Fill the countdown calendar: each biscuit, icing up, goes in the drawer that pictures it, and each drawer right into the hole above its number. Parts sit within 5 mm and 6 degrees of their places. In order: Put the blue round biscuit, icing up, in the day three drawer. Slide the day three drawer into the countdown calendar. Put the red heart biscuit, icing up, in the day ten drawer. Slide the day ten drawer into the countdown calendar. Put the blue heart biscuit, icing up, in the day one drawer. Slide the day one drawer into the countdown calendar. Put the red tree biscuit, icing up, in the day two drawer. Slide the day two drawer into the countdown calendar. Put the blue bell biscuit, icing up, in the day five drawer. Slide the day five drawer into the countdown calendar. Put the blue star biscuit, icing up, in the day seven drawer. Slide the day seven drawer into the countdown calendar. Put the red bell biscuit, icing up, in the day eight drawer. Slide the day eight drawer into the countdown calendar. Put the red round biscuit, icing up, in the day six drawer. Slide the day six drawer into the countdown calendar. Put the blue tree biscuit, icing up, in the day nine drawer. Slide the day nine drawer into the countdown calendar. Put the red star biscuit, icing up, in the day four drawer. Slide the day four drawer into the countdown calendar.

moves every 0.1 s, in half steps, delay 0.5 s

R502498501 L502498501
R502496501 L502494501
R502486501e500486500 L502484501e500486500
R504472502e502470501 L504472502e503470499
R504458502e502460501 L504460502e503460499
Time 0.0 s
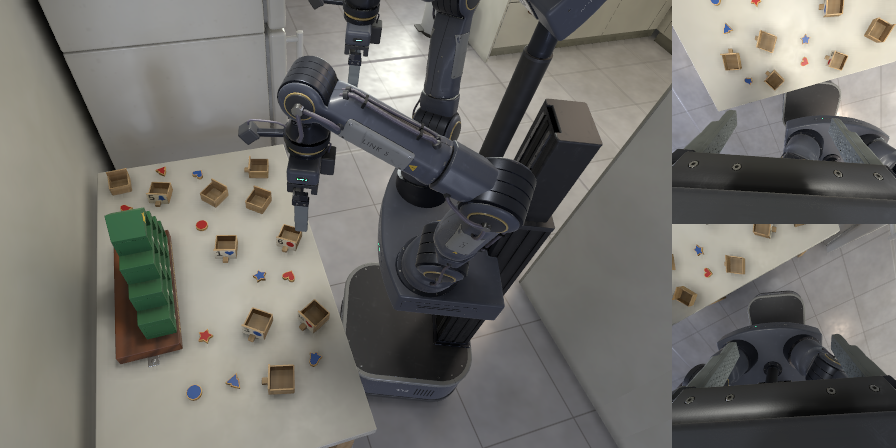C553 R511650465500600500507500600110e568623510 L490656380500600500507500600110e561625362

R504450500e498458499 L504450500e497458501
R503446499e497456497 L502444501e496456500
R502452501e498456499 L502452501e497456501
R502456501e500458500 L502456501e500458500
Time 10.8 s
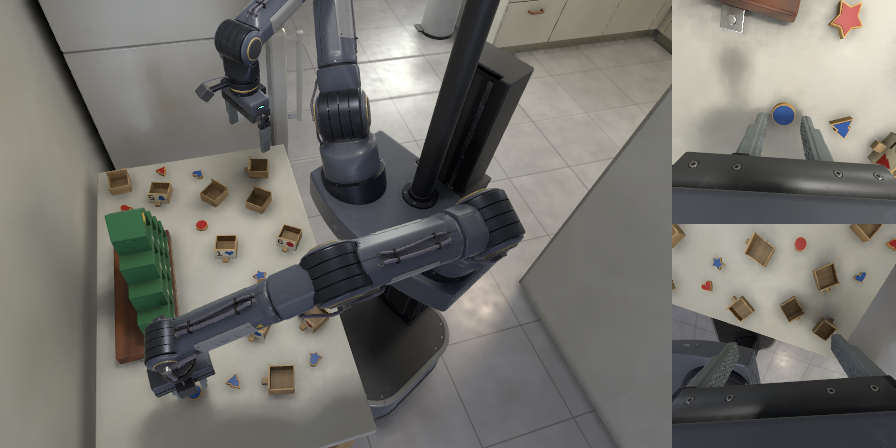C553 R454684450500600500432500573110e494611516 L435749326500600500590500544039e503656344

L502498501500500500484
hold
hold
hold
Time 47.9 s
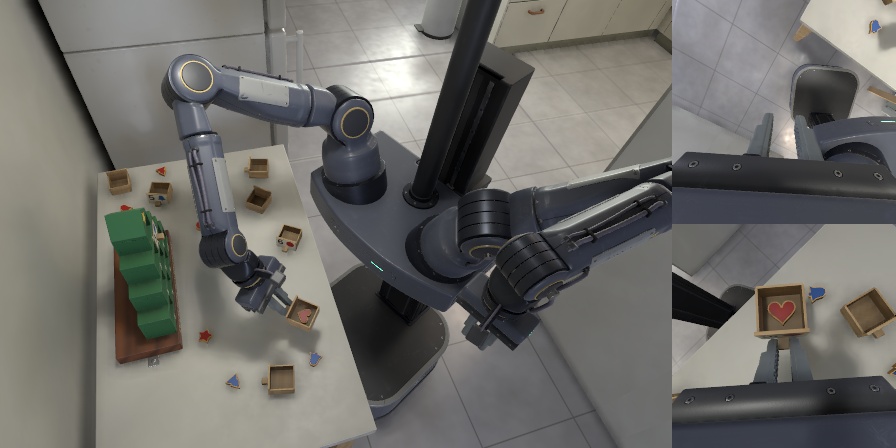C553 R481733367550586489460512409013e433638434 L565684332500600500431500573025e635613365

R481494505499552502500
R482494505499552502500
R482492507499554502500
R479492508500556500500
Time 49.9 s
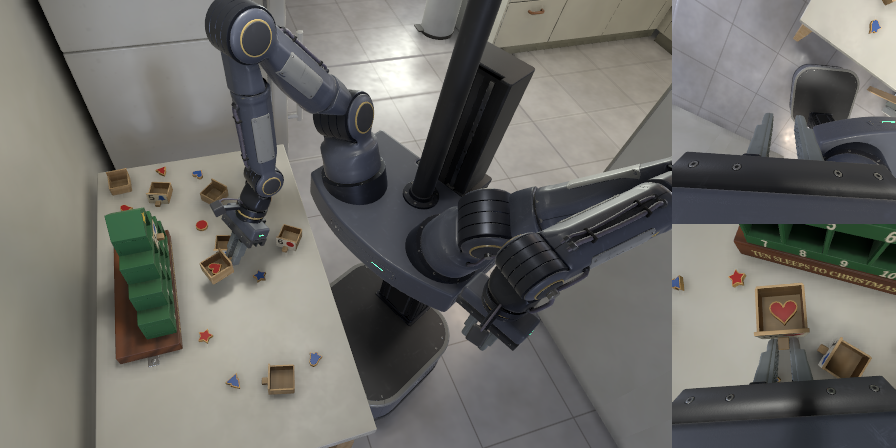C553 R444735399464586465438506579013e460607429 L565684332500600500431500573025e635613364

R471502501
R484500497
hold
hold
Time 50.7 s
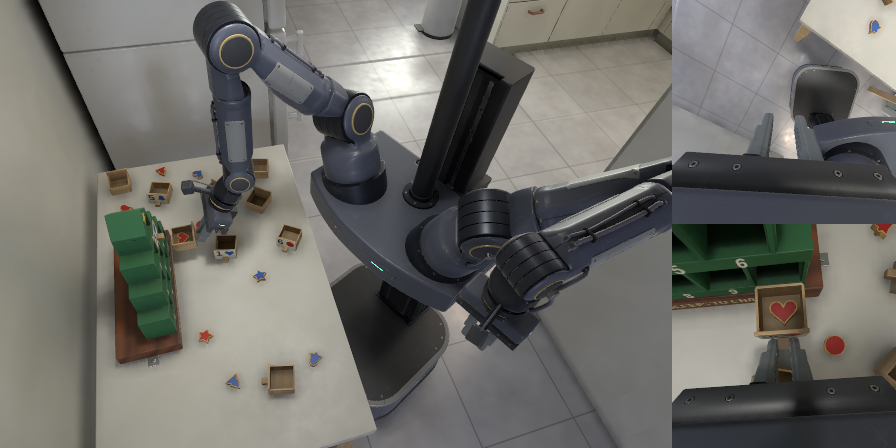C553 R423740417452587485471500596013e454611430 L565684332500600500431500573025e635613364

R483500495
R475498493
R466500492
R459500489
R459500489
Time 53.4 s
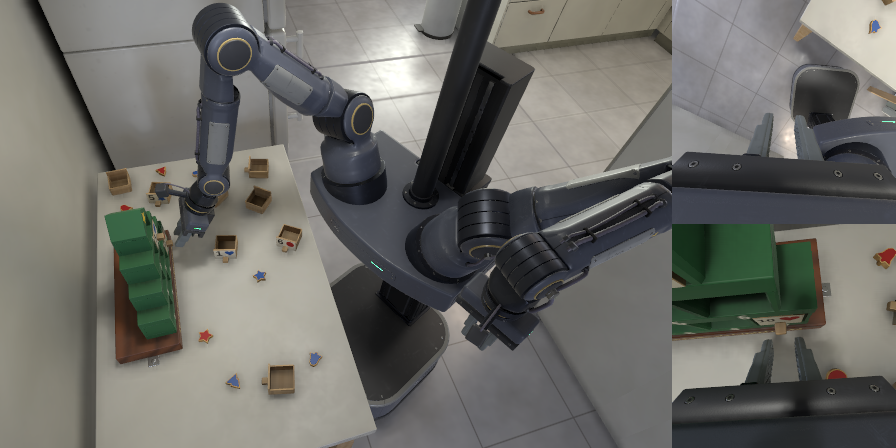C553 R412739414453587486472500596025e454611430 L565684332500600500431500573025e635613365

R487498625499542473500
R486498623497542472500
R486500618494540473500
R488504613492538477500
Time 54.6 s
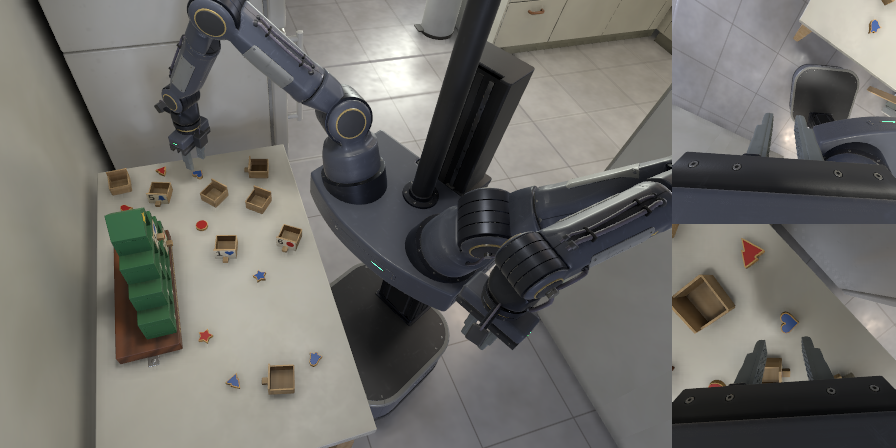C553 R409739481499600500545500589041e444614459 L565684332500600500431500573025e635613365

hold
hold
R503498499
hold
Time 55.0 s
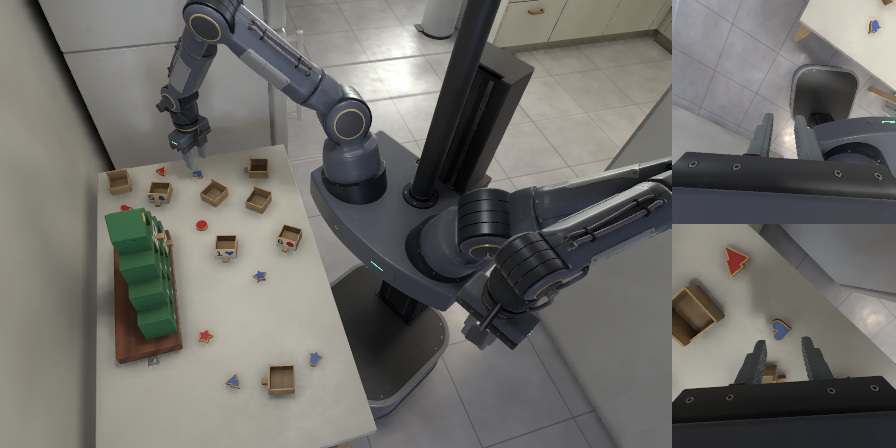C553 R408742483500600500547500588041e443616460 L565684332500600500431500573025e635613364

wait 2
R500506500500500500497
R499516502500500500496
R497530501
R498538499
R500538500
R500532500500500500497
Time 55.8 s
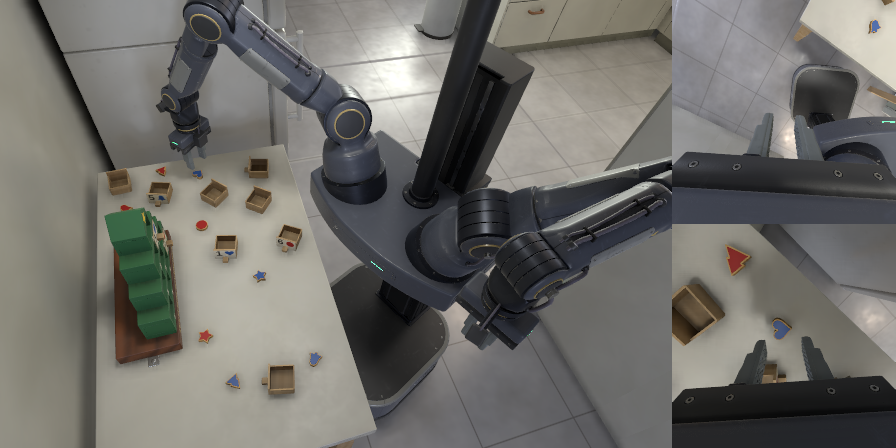C553 R409741482500600500547500588041e443616460 L565684332500600500431500573025e635613364

R502524501
R502514501499500502497
hold
R502500501500500500497
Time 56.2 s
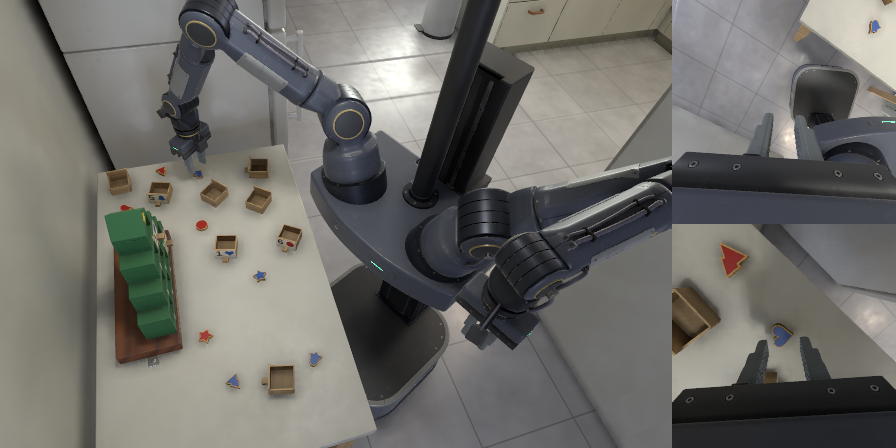C553 R408747482500600500547500588037e439620461 L565684332500600500431500573025e635613364

hold
R500498500500500500497
hold
hold
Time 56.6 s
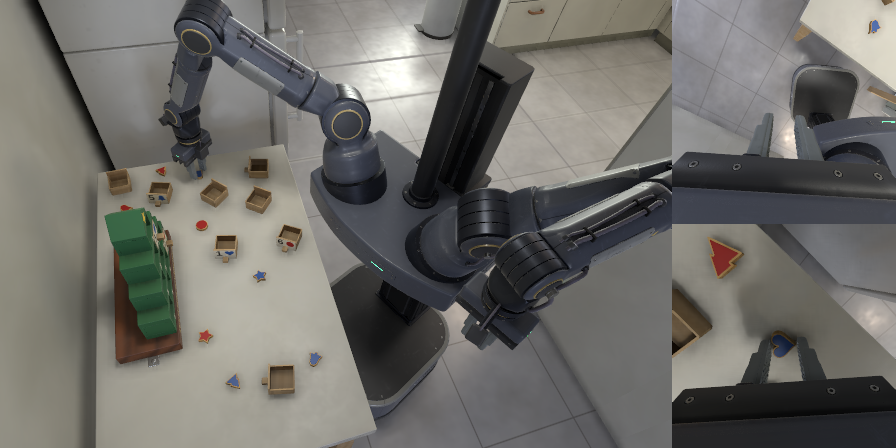C553 R408753482500600500547500588031e437624462 L565684332500600500431500573025e635613364

R503490499
R503480499
R502462501e516476487
R502448501500502500500
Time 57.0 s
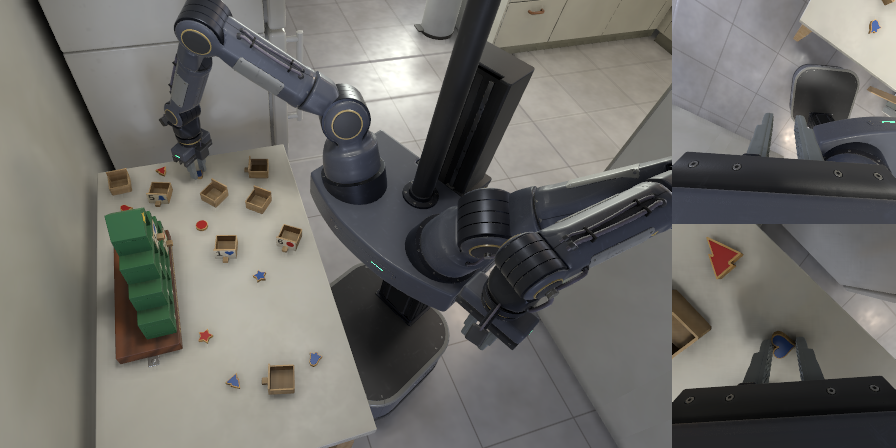C553 R408753482500600500547500588028e437625462 L565684332500600500431500573025e635613364

R507444490500512500500
R511448479500524500500
R518464464500540500500
R523480453500554500500
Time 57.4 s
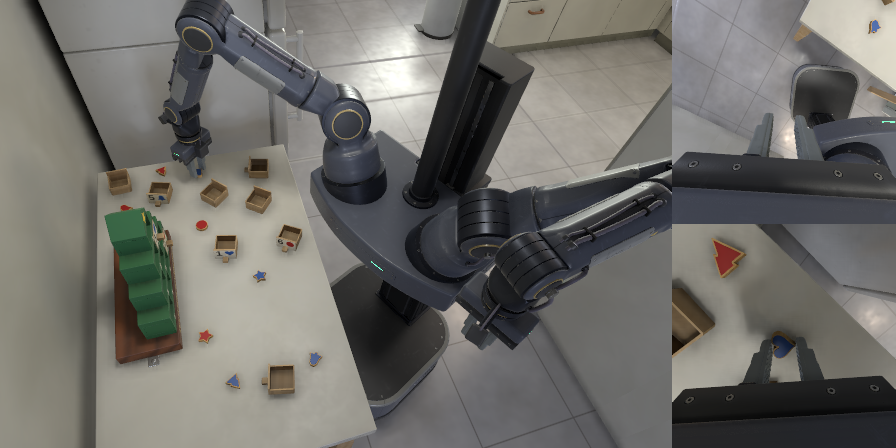C553 R408751482500600500547500588028e438623462 L565684332500600500431500573025e635613364

R528492447500562500500
R529498443500568500500
R530500441500570500500
R531500439500572500500
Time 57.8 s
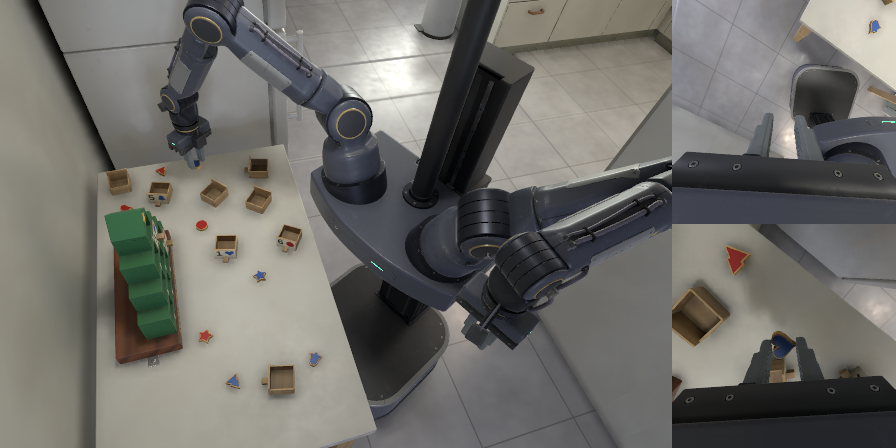C553 R409739479500600500558500581028e444615457 L565684332500600500431500573025e635613364

R530500441500570500500
R528500440498568499500
R528500440498568499500
R530498441500570500500
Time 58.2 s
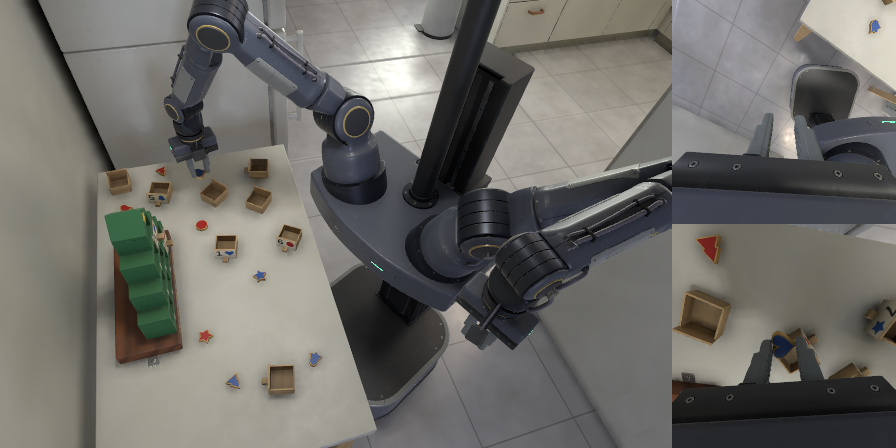C553 R415738467500600500589500545028e448612446 L565684332500600500431500573025e635613364

R530498441500570500500e539508425
R530500441500570500500
R530500441500572500500
R530500441500570500500
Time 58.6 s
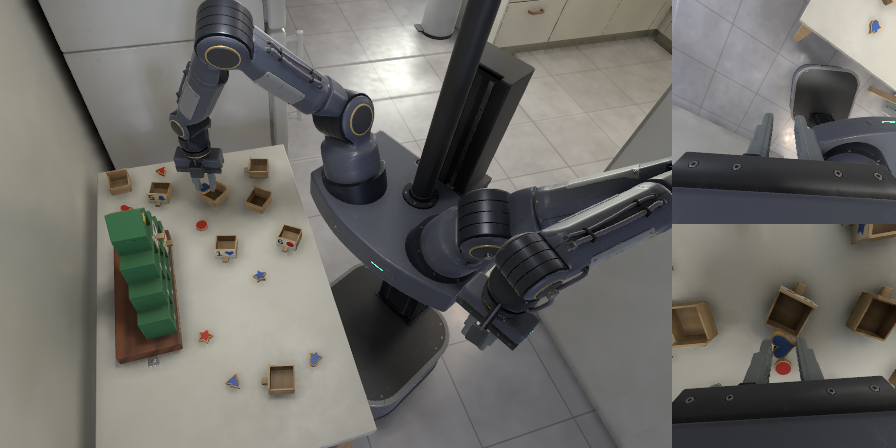C553 R421738453500600500600500494028e452611433 L565684332500600500431500573025e635613364

R530500441500570500500
R527498442498570499500
R527500444498568499500
R528504447500564500500
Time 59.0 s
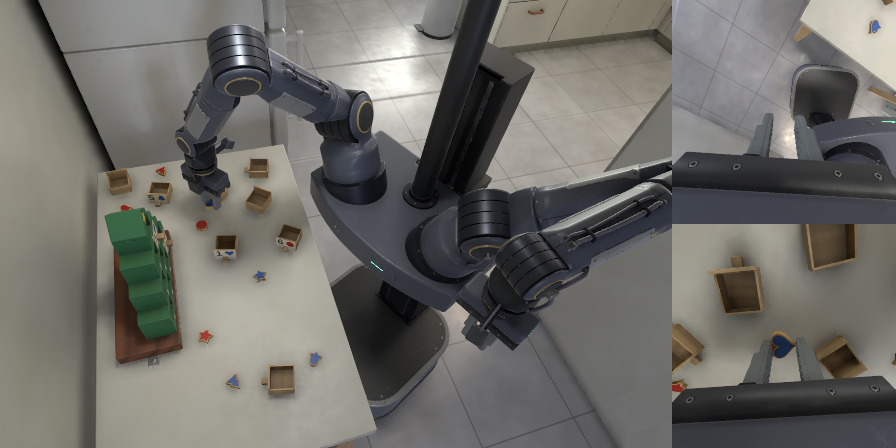C553 R427738442500600500587500450028e460613417 L565684332500600500431500573025e635613364

R523512458500552500500
R517516470500540500500
R509516484500522500500
R502514494500508500500
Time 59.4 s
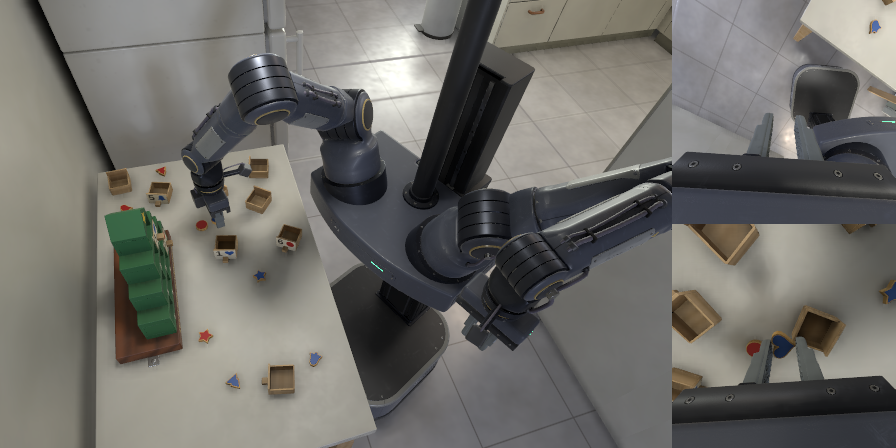C553 R433738427500600500544500410028e471616404 L565684332500600500431500573025e635613364

R500508500
hold
hold
hold
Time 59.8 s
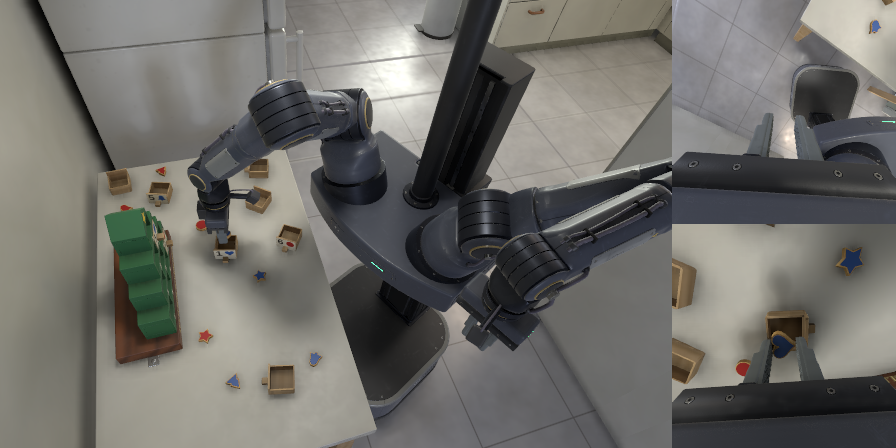C553 R437740419500600500512500401028e480621395 L565684332500600500431500573025e635613364

hold
hold
R500500504
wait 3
R501500503
R500504504
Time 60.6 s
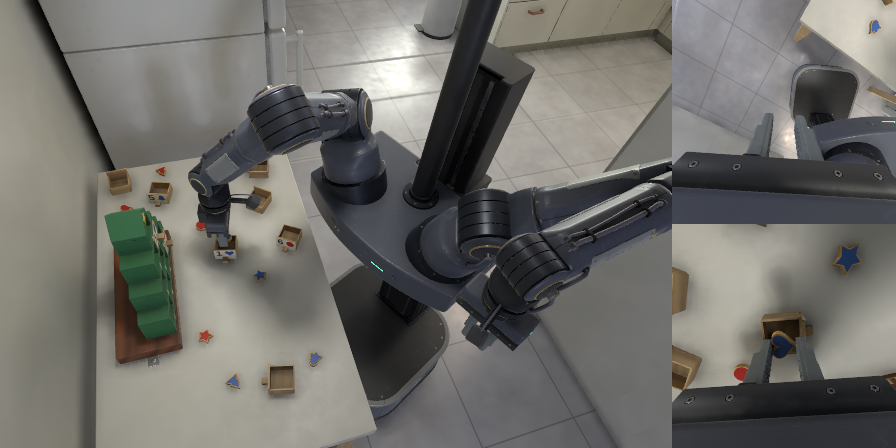C553 R438742418500600501508501400028e480622394 L565684332500600500431500573025e635613364

R499506506
R499508506
R500508504
R501510503
R502510501
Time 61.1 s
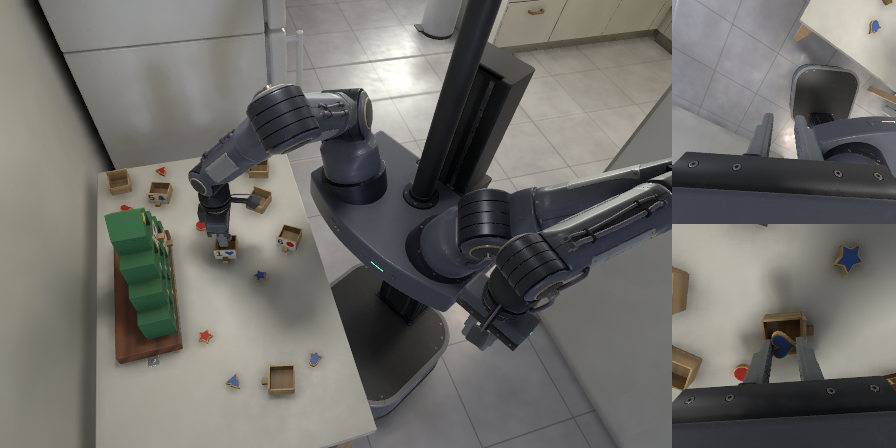C553 R438742418500600500508500400028e480622394 L565684332500600500431500573025e635613364

R500510500
R501508498
R501508498
R501508498e498508495
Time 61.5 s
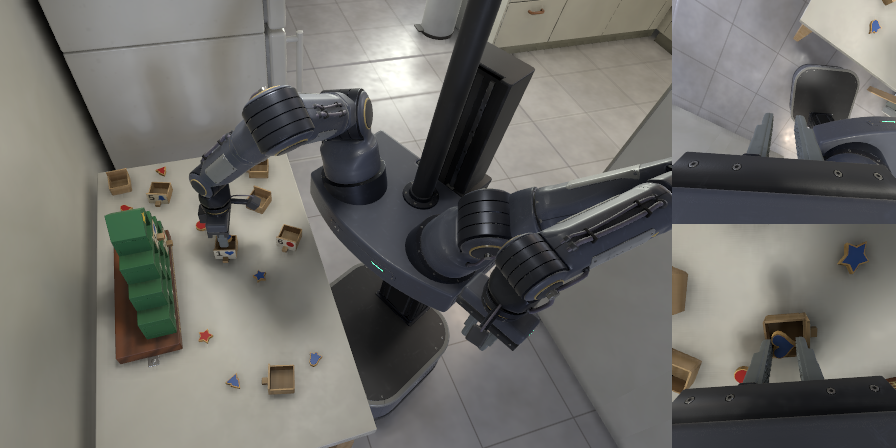C553 R438744419500600501508501400028e478623394 L565684332500600500431500573025e635613364

R500508500e495508496
R501508503e494508498
R501510503e494508499
R501510503e494508499
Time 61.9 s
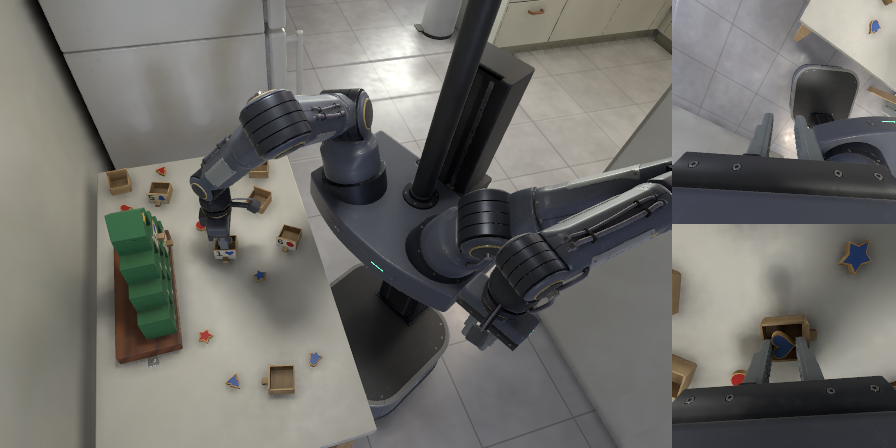C553 R438746418500600501508501400028e477625393 L565684332500600500431500573025e635613364

R501508503e494506499
R501504503497502501504e496504498
Re498502499
R501500503500500500500
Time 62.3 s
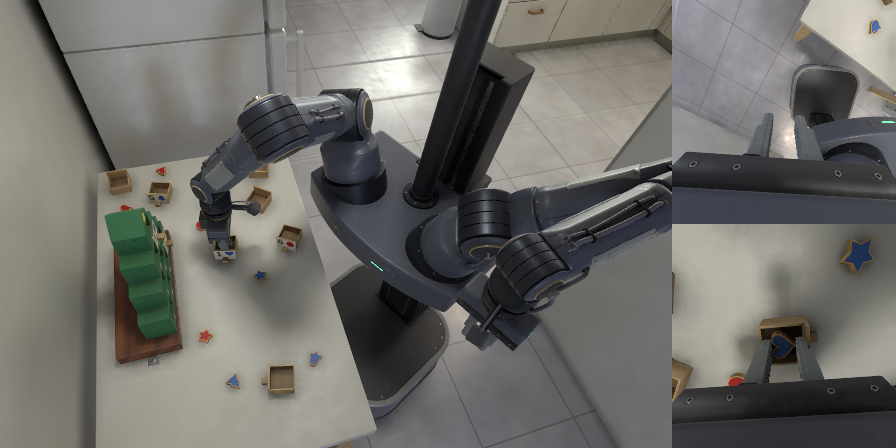C553 R438748418500600501508500400028e476626393 L565684332500600500431500573025e635613364

hold
hold
hold
R499500502500500500497
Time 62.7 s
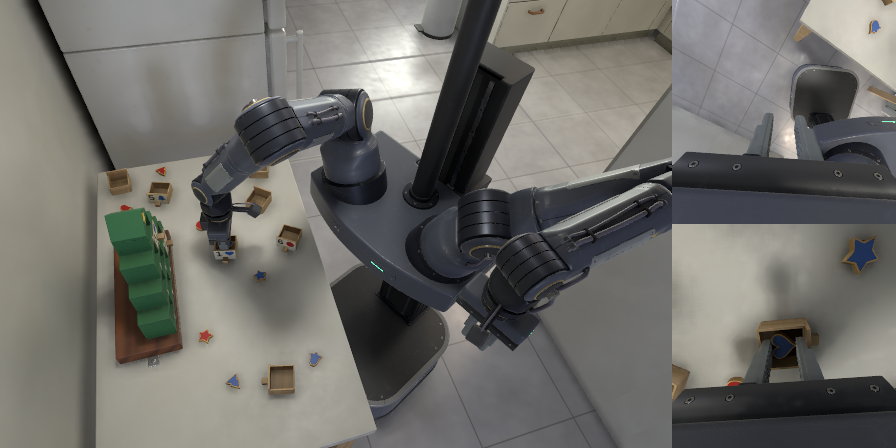C553 R438750418500600500508500400029e475628392 L565684332500600500431500573025e635613364

hold
hold
hold
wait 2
R501494503
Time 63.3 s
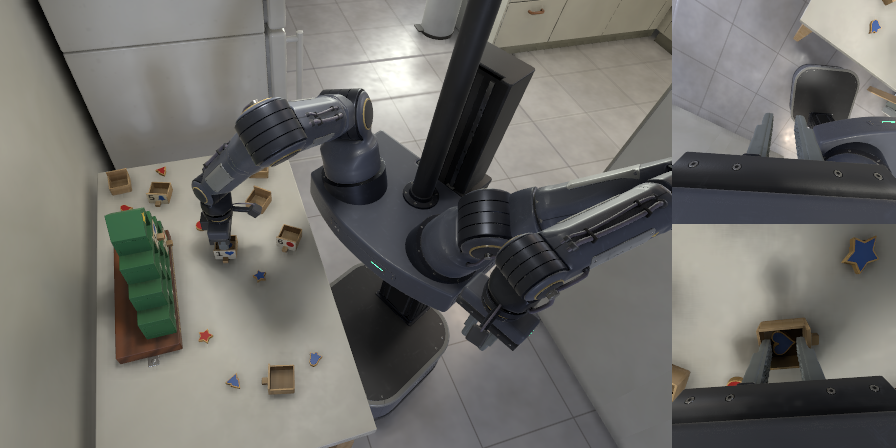C553 R438750418500600500508500400029e475628392 L565684332500600500431500573025e635613364

R501486503
R502474501
R502464501
R502456501501496498500
R504454500500490496504
R508462497501478494500
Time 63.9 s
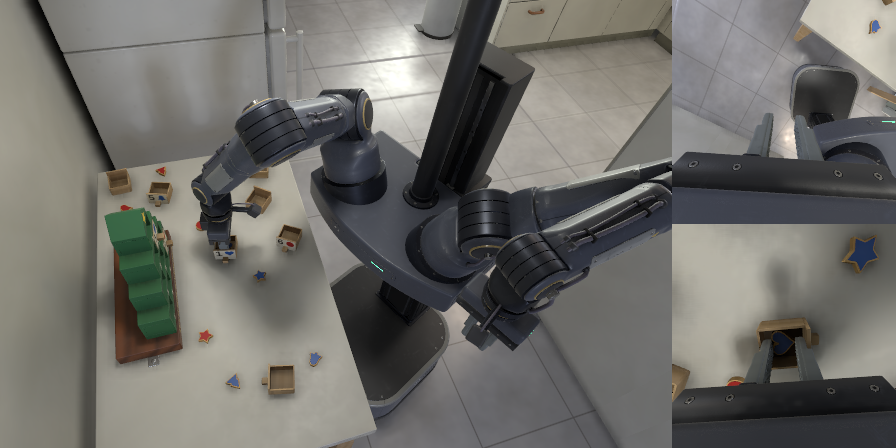C553 R438750418500600500508500400026e475628392 L565684332500600500431500573025e635613364

R516472494502466490500
R521486492505450485500
R524494489508440482500
R526498490511434481500
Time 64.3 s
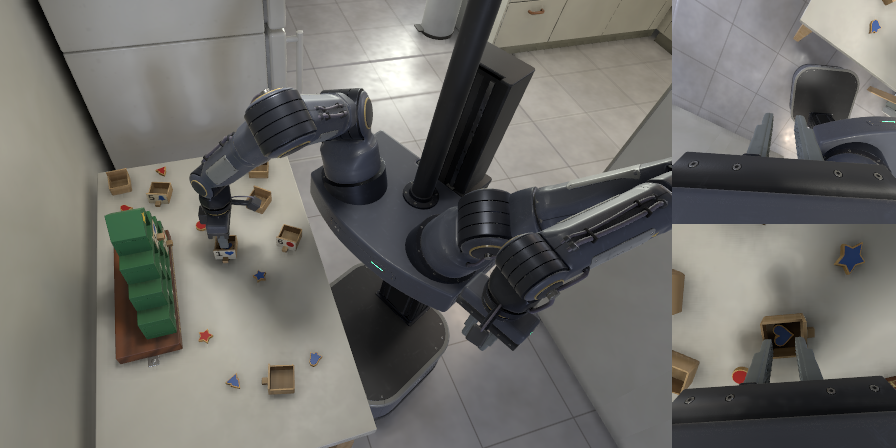C553 R438743418500600500509500400026e480623393 L565684332500600500431500573025e635613365

R526500490512434481500
R524500491514432482500
R519498491517434486500
R509498489518434488500
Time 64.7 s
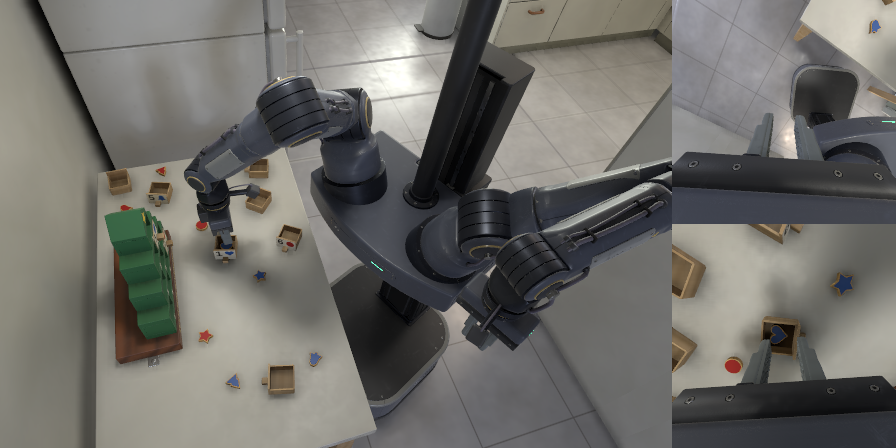C553 R441736416508600503534500406030e484619395 L565684332500600500431500573025e635613364

R496500485520434489500
R478504480521434492500
R466508477519438495500e528544471
R465516480516450498500
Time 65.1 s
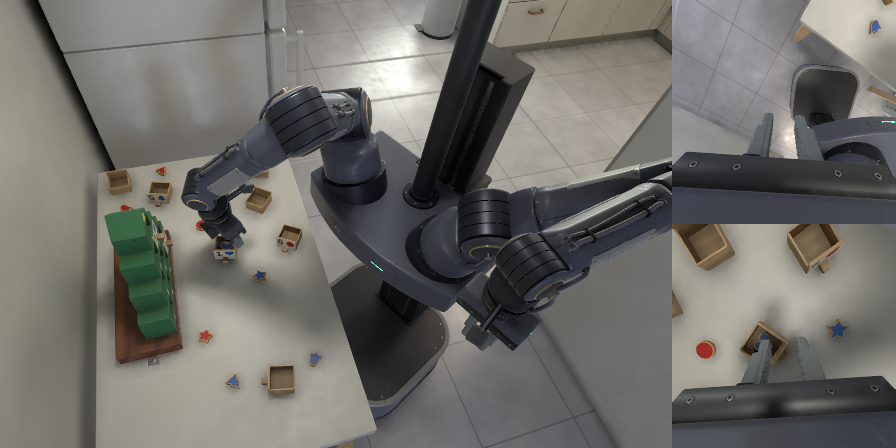C553 R446736413516597519575500434030e488621391 L565684332500600500431500573025e635613364

R471520487511464500500
R483520495506480501500
R493516501502490501500
hold
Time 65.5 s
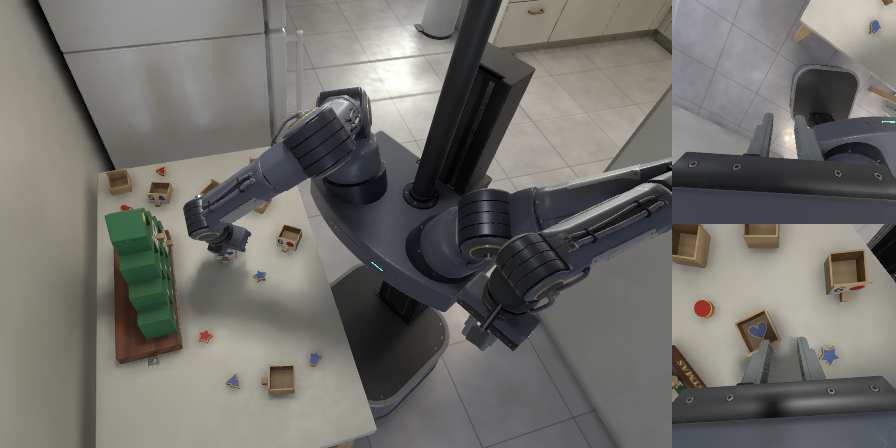C553 R445737409509591540598500479030e495627386 L565684332500600500431500573025e635613364

R498502504
hold
hold
R500506504
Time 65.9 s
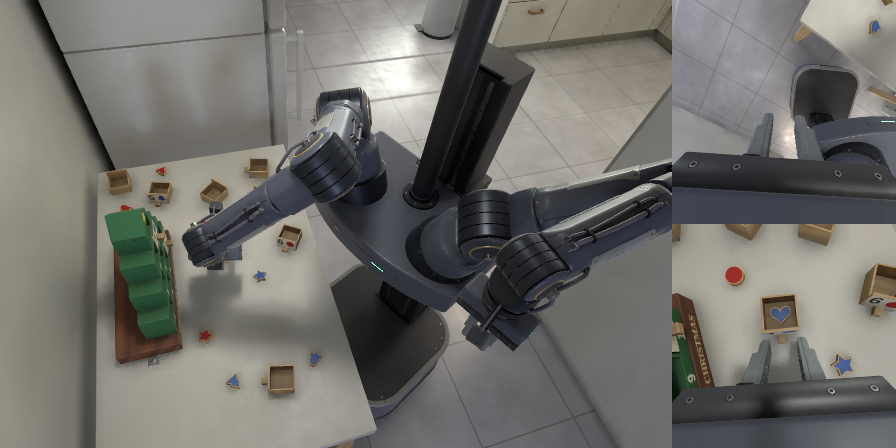C553 R439740406497587549600500507030e498635381 L565684332500600500431500573025e635613365

R499516506
R500528511500502500500
R500536511
R498538510
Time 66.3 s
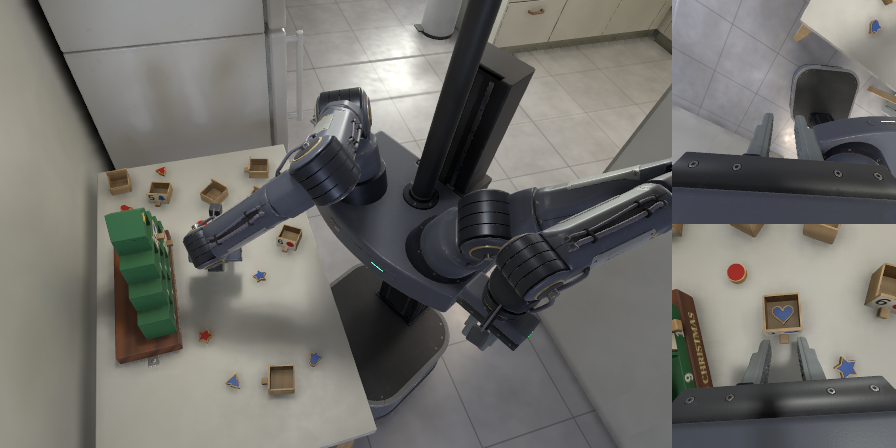C553 R439742406496587550600500509030e497636381 L565684332500600500431500573025e635613365

R499532508
R500524504
R501514503
hold
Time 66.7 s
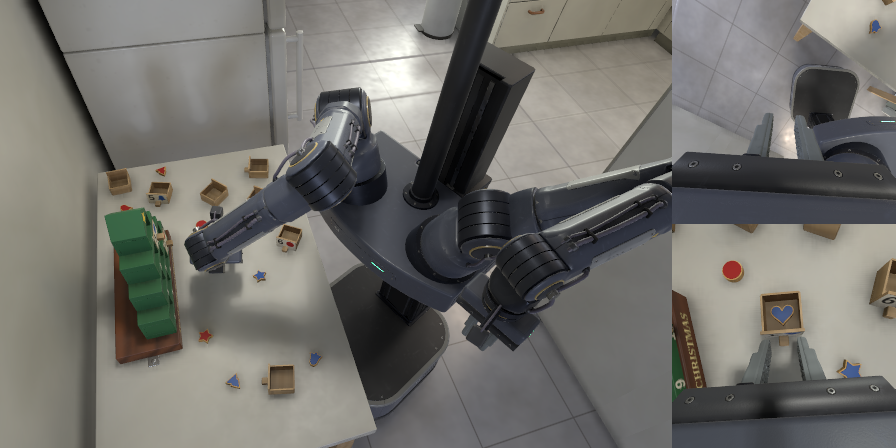C553 R439746407496587550600500508030e496638380 L565684332500600500431500573025e635613365

hold
R499498502500500500477
hold
hold
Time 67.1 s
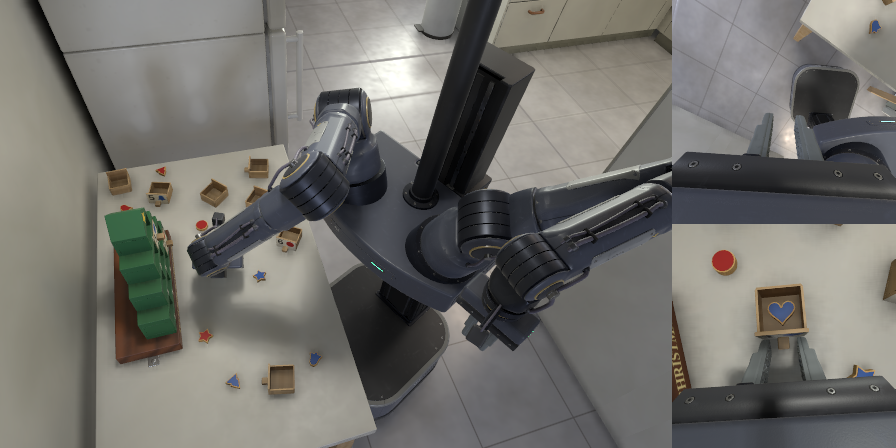C553 R439753408496587550600500508030e493643379 L565684332500600500431500573025e635613365

R501500503
hold
hold
hold
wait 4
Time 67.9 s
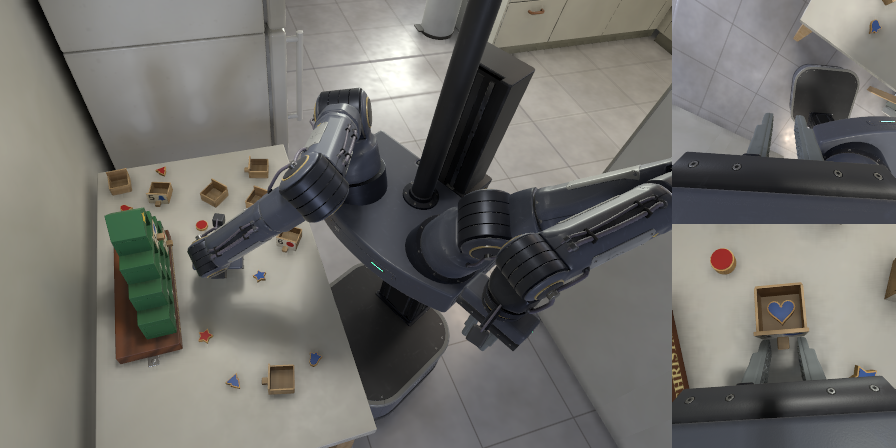C553 R439753408496587550600500508030e493644378 L565684332500600500431500573025e635613365

hold
R499490502
R499480502
R501464503
R501450503500498500500
R502440501500492496500
